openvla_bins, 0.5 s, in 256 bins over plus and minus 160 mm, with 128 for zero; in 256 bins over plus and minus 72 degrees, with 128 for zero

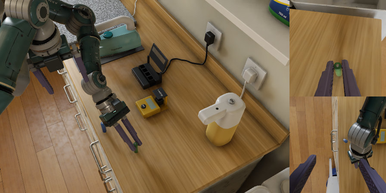R -194 -34 661, 7 53 84, 93 -34 14, 80. L -29 149 817, 52 83 22, -70 56 -44, 14. Camera 774, -2 -63 -78

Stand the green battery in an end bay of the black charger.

128 128 128 128 128 128 255 128 115 114 128 126 126 0
